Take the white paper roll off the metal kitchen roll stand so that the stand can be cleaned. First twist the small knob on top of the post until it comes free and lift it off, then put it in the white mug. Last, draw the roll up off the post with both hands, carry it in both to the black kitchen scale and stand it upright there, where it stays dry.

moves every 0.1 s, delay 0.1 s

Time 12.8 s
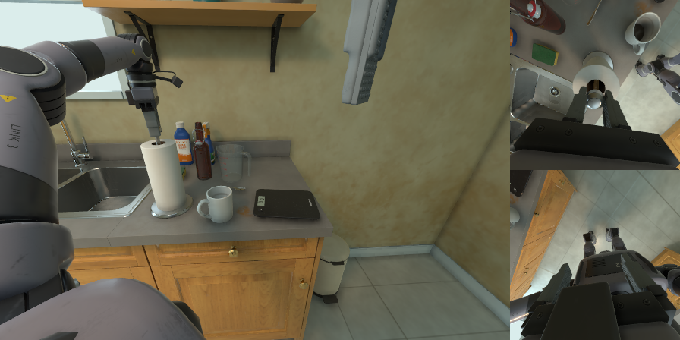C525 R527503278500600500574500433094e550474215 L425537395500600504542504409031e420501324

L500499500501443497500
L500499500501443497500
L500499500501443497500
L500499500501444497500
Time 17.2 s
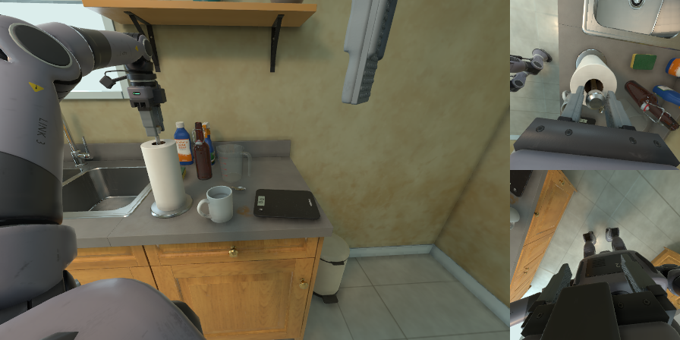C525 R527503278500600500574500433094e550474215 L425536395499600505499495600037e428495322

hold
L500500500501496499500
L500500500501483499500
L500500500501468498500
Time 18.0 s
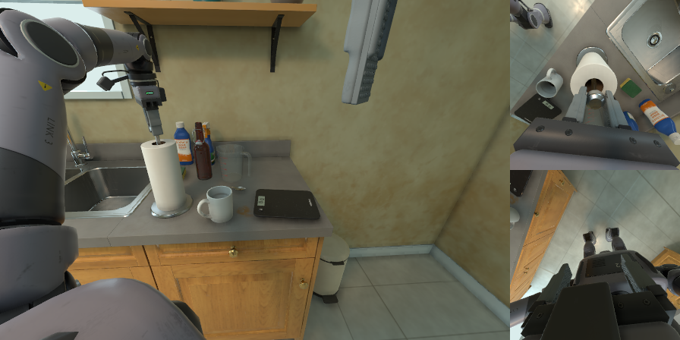C525 R527503278500600500574500433094e550474215 L425536395499600505431495572032e430493321

L500500500500453496500
L500499500500463498500
L500497500500479499500
L500495500
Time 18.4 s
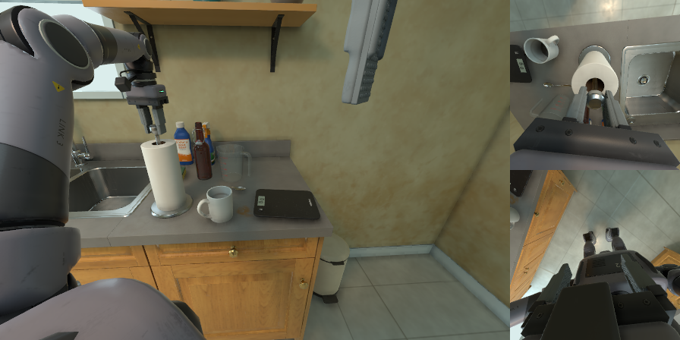C525 R527503278500600500574500433094e550474215 L425536395499600505402498517031e433492322

L500493500
L500492499
hold
L501498500
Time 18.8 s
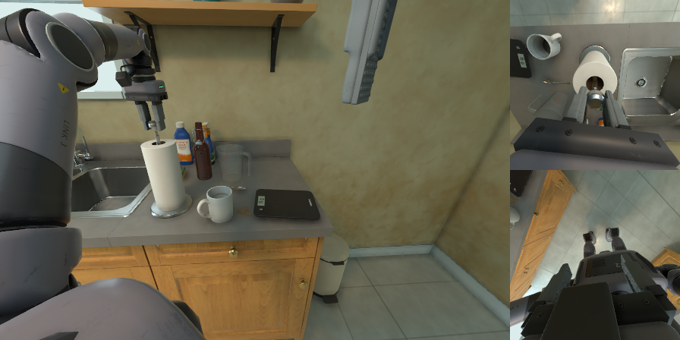C525 R527503278500600500574500433094e550474215 L425533395499600505401498515031e434492322

hold
hold
L505498498500505500500
L512496496500512500500
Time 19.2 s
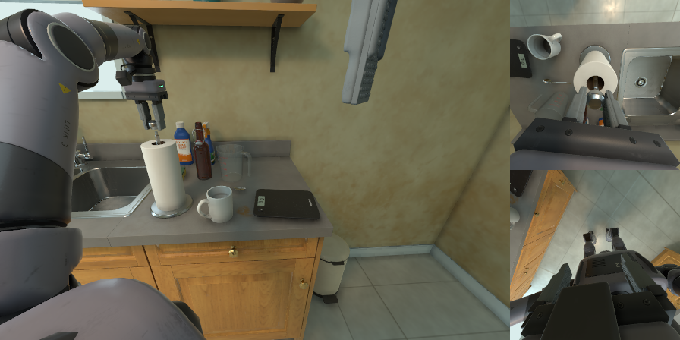C525 R527503278500600500574500433094e550474215 L426533395499600504401498516031e434493322

L523497493500523501500
L534502490500533501500e496491488
L542505487499540501500e486497490
L545505486499544500500e481504497
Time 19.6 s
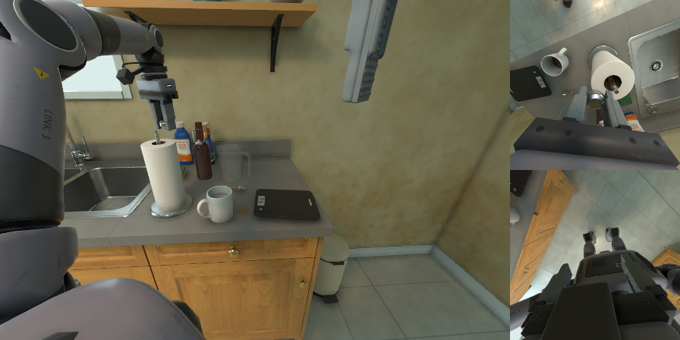C525 R527502278500600500574500433094e550474215 L437532392500600504415498553031e434489318

L546505486499546500500e486506501
L545508486499546501500e492508506
L540514488499546501500e495509508
L534522490499546500500e497509508
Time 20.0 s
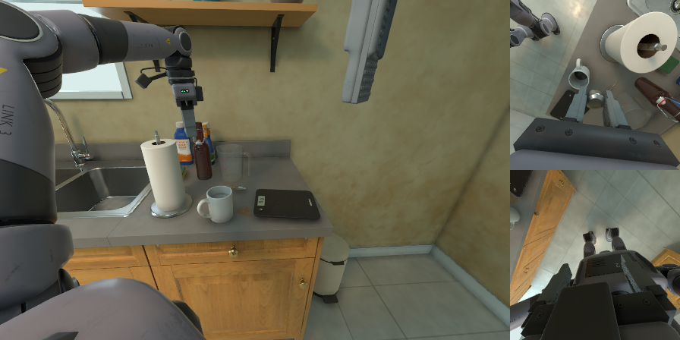C524 R527502278500600500574500433094e550474215 L457536386501600502469498595031e428491318

L527531493500546500500e496511508
L521539494500546501500e494514510
L516544495500546501500
L514546496500546501500
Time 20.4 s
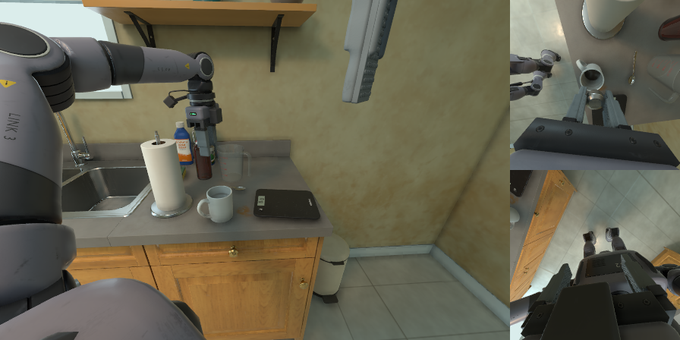C525 R527502278500600500574500433094e550474215 L468550382501600500538500593031e426496322

L511546497500545501500
L509543498501542501500
L506534499501533500500
L502523499501523500500
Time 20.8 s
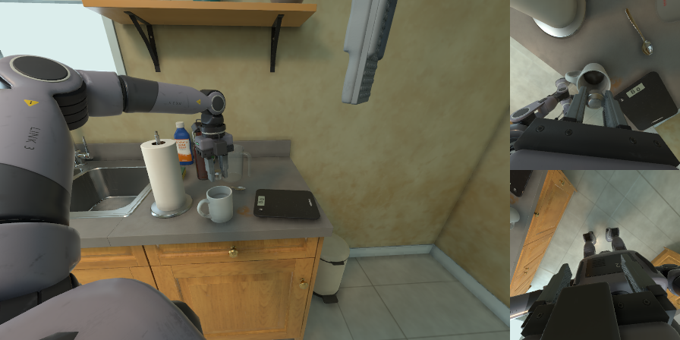C525 R527503278500600500574500433094e550474215 L472569381500600500586500551031e425503327

L500511500500512500500
L500503500
hold
hold
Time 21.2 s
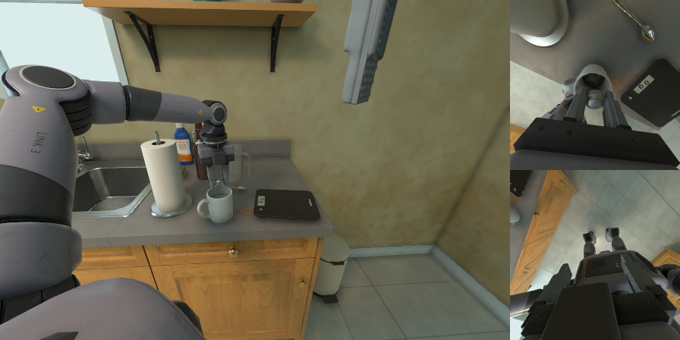C525 R527503278500600500574500433094e550474215 L473574381500600500593500537031e424506329

L499508498
L498517497
L498522498
L499523499
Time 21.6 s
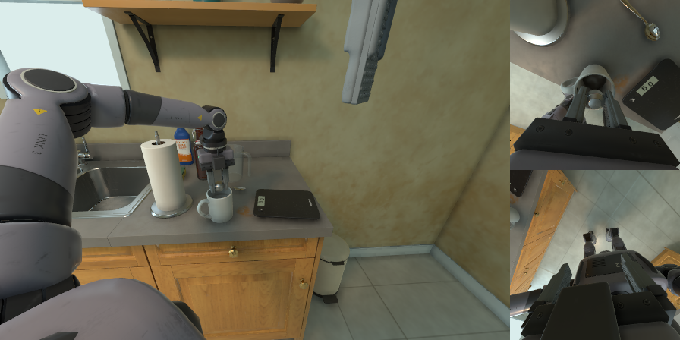C525 R527503278500600500574500433094e550474215 L472578380500600500593500537031e424507329

L500522500e499510505
L500521500
L500520500
L500519500
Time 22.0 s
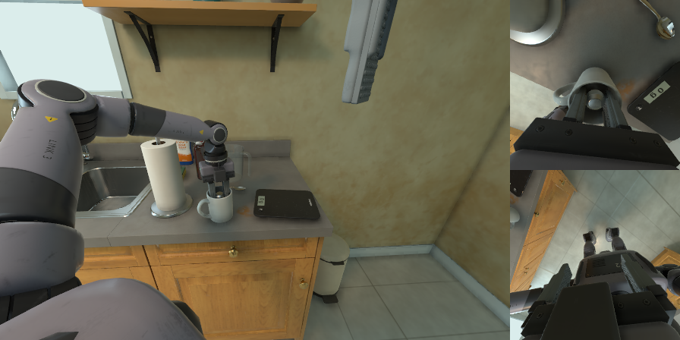C525 R527502278500600500574500433094e550474215 L472588380500600500593500538031e423511331

L500517500
L500514500500500500510
L500508500500500500504
hold
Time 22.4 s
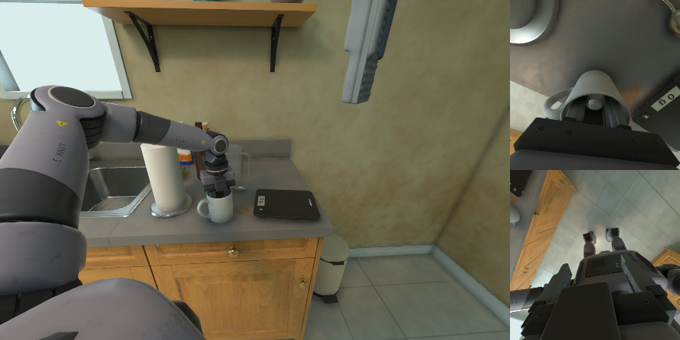C525 R527502278500600500574500433094e550474215 L472595380500600499593500538031e424513333

hold
hold
L500500500
hold
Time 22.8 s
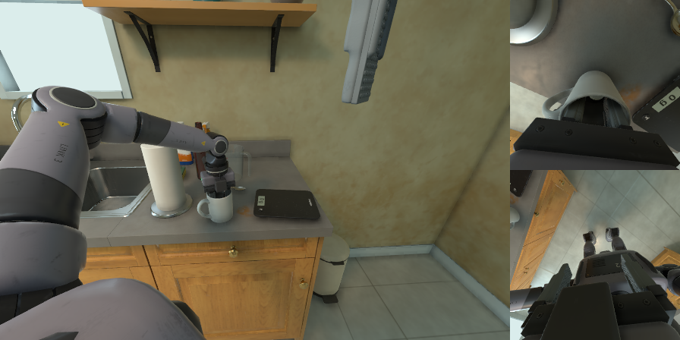C525 R527502278500600500574500433094e550474215 L472595380500600500593500538034e425513333

hold
hold
L500497500
L500495500500500500504
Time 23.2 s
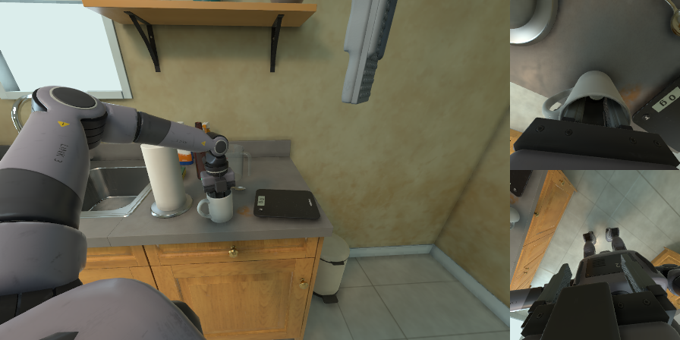C525 R527502278500600500574500433094e550474215 L472595380500600499593500538034e425513333

hold
hold
hold
hold
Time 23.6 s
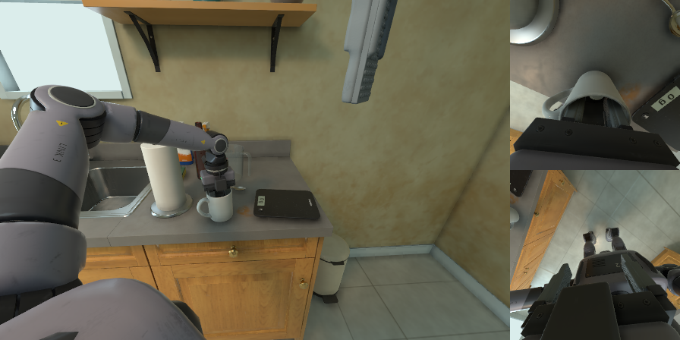C525 R527502278500600500574500433094e550474215 L472594380500600499593500538034e425513333

hold
L494496499
L487494498
L483495496
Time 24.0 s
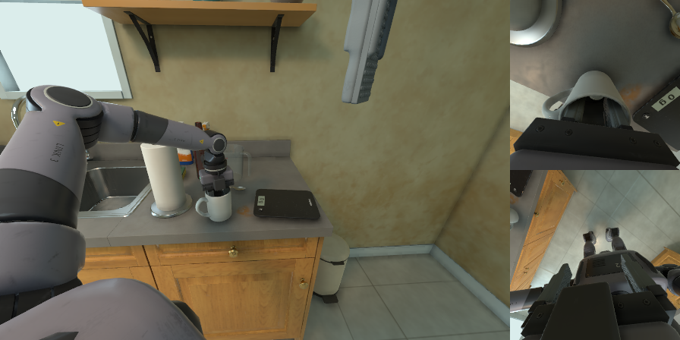C525 R527502278500600500574500433094e550474215 L470593379500600500593500538034e423513332

L483499496
L485502497
L488503498
L493502499
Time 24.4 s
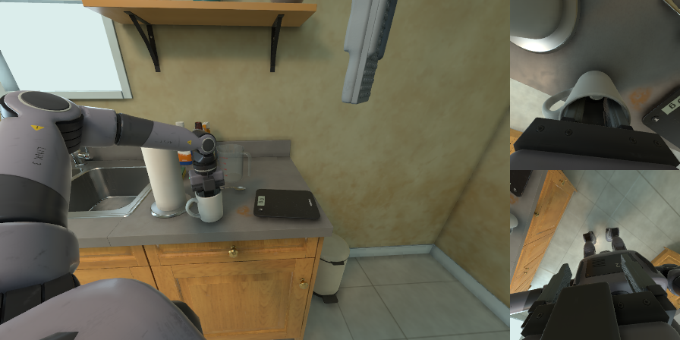C525 R527502278500600500574500433094e550474215 L464593378500600500593500537034e417514330

hold
hold
L501498499501500500490
L500498499501500500490
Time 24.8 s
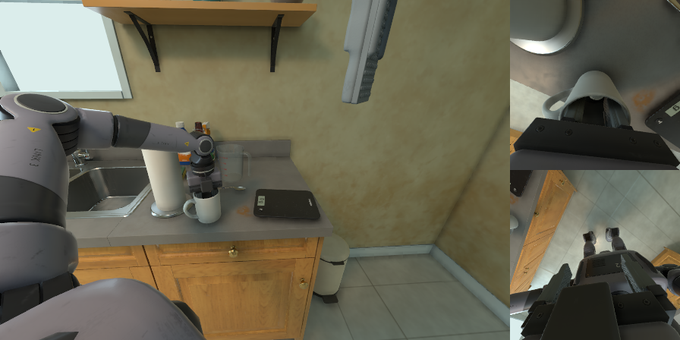C525 R527502278500600500574500433094e550474215 L463594378500600500593500537034e415515329

L500499500500500500490
hold
hold
hold
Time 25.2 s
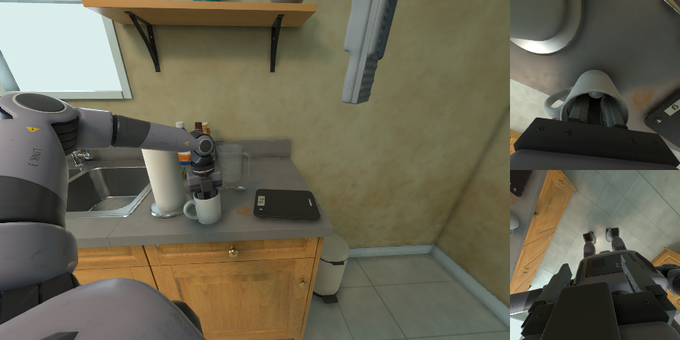C525 R527502278500600500574500433094e550474215 L463594378500600500593500537024e415515329

hold
hold
L500487499
L500474499
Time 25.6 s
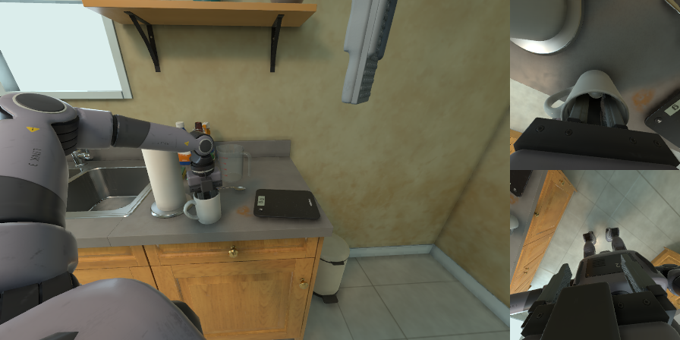C525 R527502278500600500574500433094e550474215 L463593378500600500593500537024e415515329

L500463499
L503459499500500500497
L519467495
L536479489500500500492
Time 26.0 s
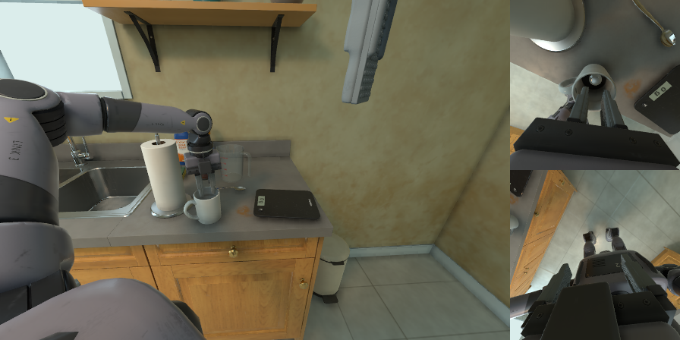C525 R527502278500600500574500433094e550474215 L464577378500600501593499538024e415510326

L549490485e531484507
L554497484499500500491e537486509
L552510485e538491510
L546522487
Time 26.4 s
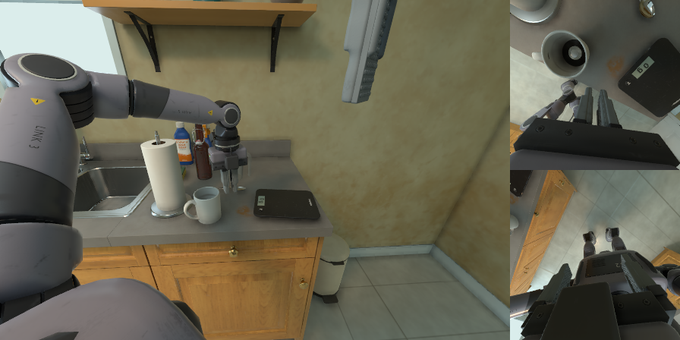C525 R527502278500600500574500433094e550474215 L485574371500600500593500537013e427503328

L535534490
L526540493
L518539495e515517513
L512534497e508520513
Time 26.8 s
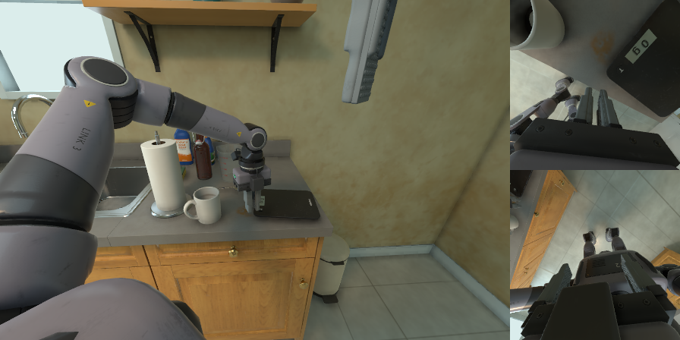C525 R527502278500600500574500433094e550474215 L499588367499600500593501537013e442503333

L506530499e506516509
L502527501
L501518508
L500509514
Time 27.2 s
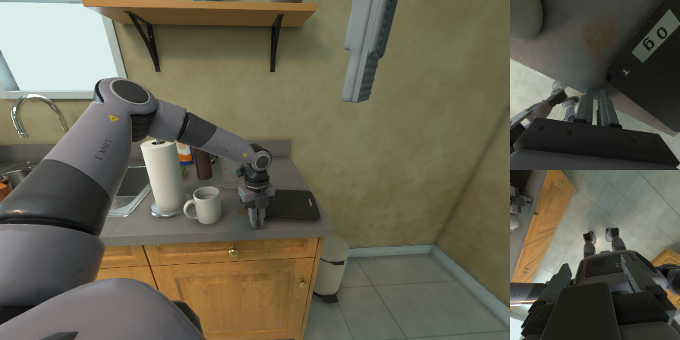C525 R527502278500600500574500433094e550474215 L501601367500600500593500538013e445510337

L499503516
L498501516
L498500518
L498500518
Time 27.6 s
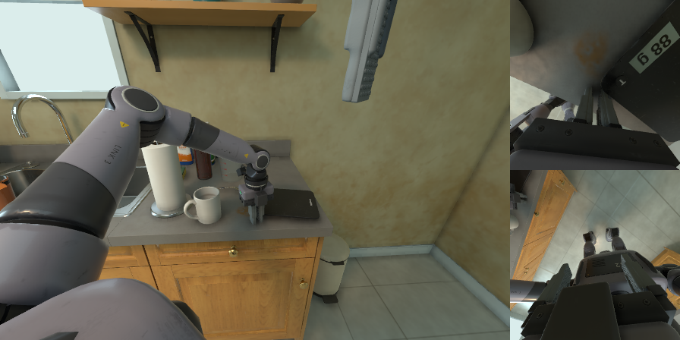C524 R527502278500600500574500433094e550474215 L501602374500600499593500538013e448513339

L498500517
L498500517
L498500516
L498500515
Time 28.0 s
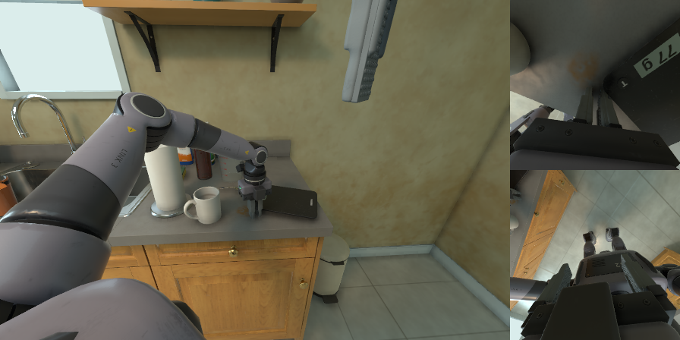C524 R527502278500600500574500433094e550474215 L500602381500600499593500538013e449516340

L499500509
hold
hold
L501500504
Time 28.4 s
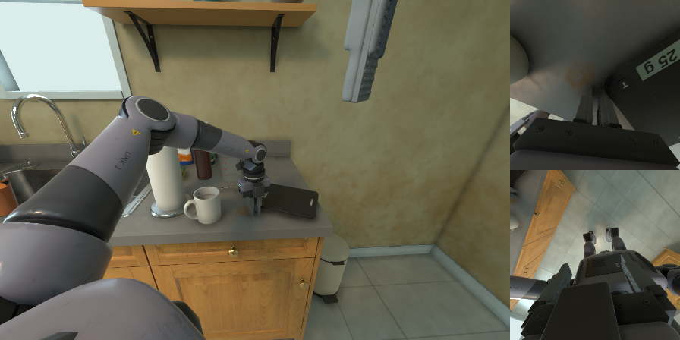C524 R527502278500600500574500433094e550474215 L499602384500600500593500538013e450517340

L501500508
L501500509
L500499507
L498489502
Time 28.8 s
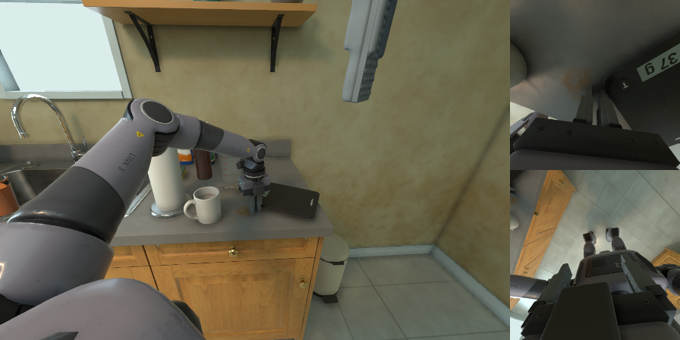C524 R527502278500600500574500433094e550474215 L500602386500600500593500538013e452518340

L496475496501500500504
L491459494502501500500
L485449496503503501509e477478489
L482444499503504502500
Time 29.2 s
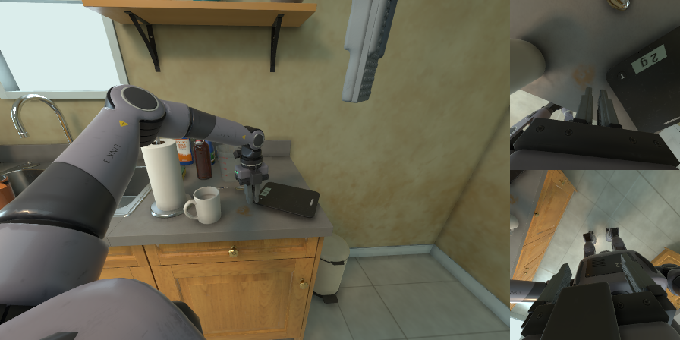C525 R527502278500600500574500433094e550474215 L497589385500600502593499537013e448513338

L480442501504504502505
L478442502504504502500
L475443503505504502505
L471445504505505502500
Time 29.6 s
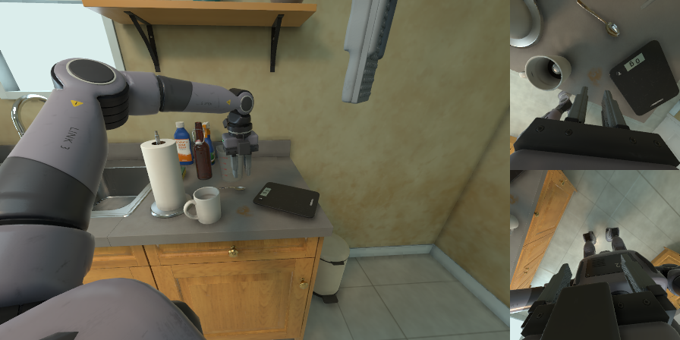C524 R527502278500600500574500433094e550474215 L488564386498600508595499531033e438504332

L466449503505505502500e478491487
L459454504505505502500
L453460505505505502503
L448468506505505502500
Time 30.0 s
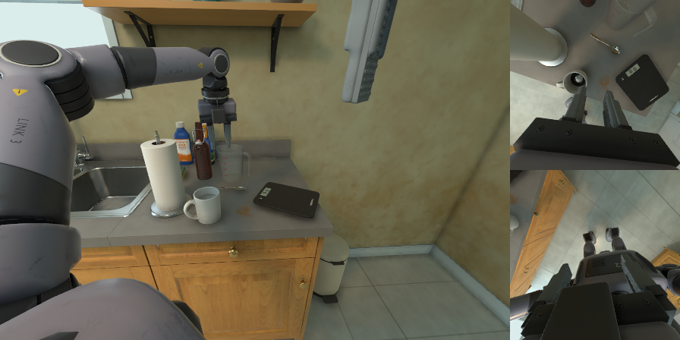C525 R527502278500600500574500433094e550474215 L472542388497599517597499523036e428499326

L444475506505505502500
L441480506505504502500
L440484506505504502500
L442489505505504502500
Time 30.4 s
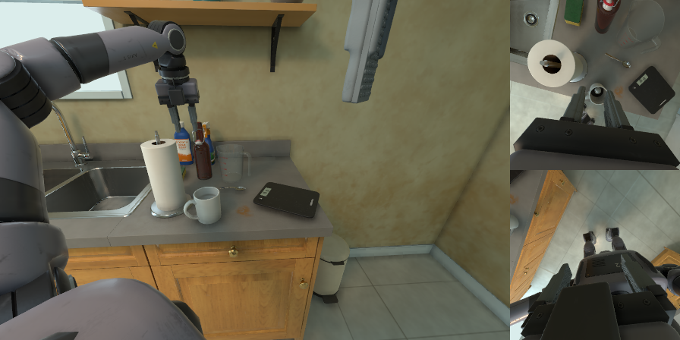C525 R527502278500600500574500433094e550474215 L448532390497597524599499516036e415501320

L446493505504503502500e476519492
L458499504502502501500
L472504503501501501500
L486504502
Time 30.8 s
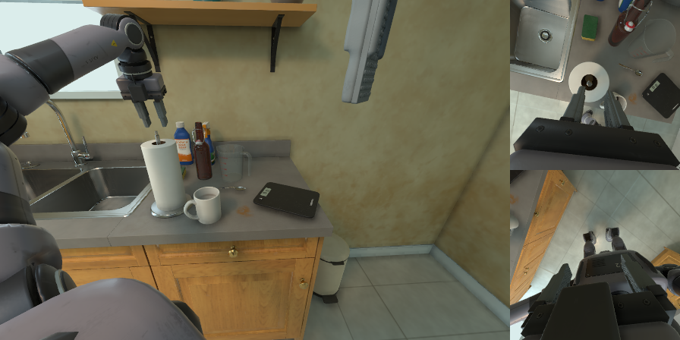C525 R527502278500600500574500433094e550474215 L428530392497596529599499511036e405509317

hold
hold
hold
L500509503
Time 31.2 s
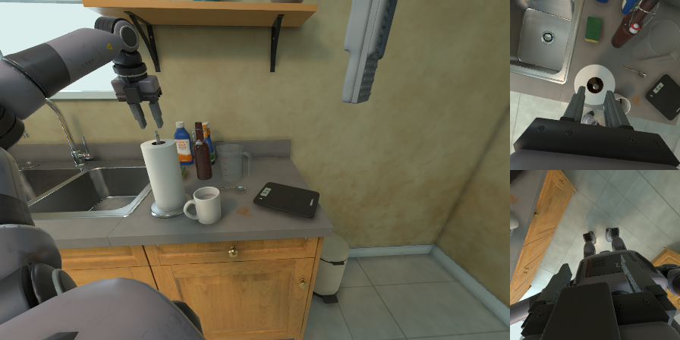C525 R527502278500600500574500433094e550474215 L426530393497596529599500511036e403510317

L499517506
L499521507
L499520506
L500517505
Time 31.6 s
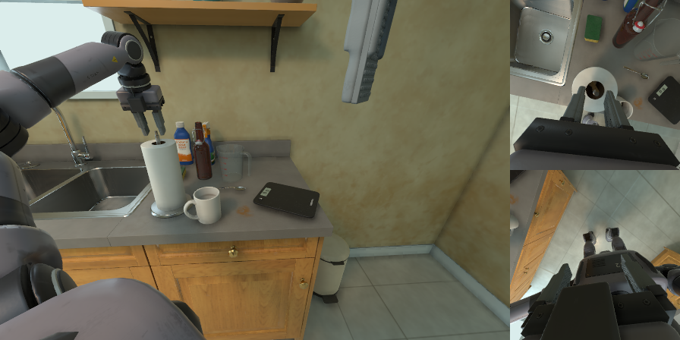C525 R527502278500600500574500433094e550474215 L426537395496596529599500511036e402513318

L500514505
L500508503
hold
hold
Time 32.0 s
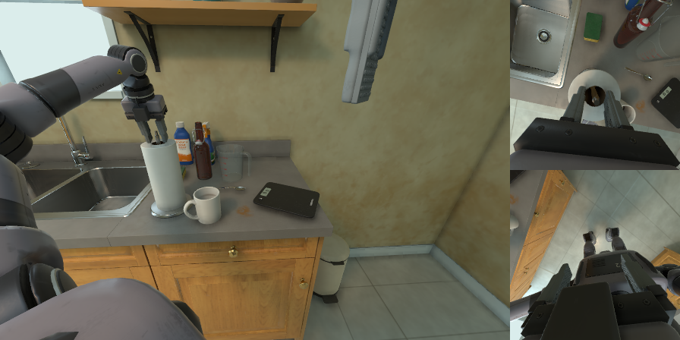C525 R527502278500600500574500433094e550474215 L426542396497596529599500511036e402517319

L500500500500500500464
hold
hold
hold
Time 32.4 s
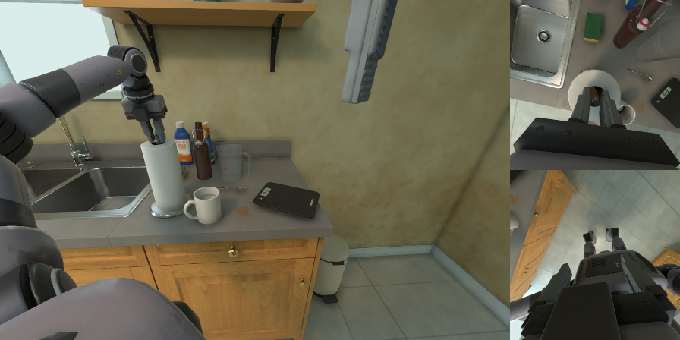C525 R527502278500600500574500433094e550474215 L426542397497596529599500511011e401517319

L499500499
hold
L499498499
L499490500
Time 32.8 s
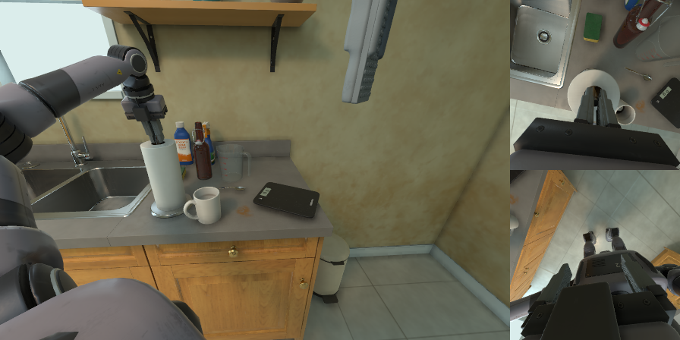C525 R527502278500600500574500433094e550474215 L426542396497595530599500511011e401517319

L500481501
L509476505
L519476511
L530484520
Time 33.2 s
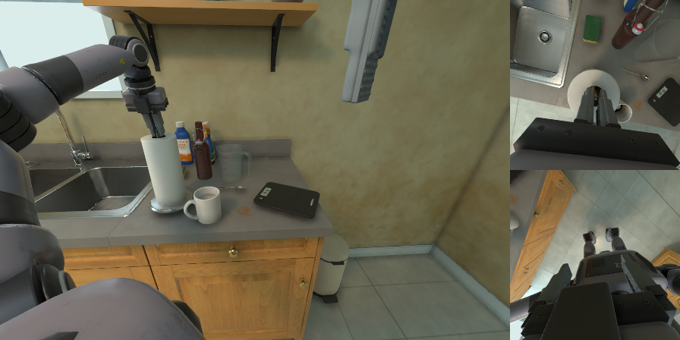C525 R527502278500600500574500433094e550474215 L428537398496596528599500512011e405511319

L537492525
L543496525
L546495521
L549495516
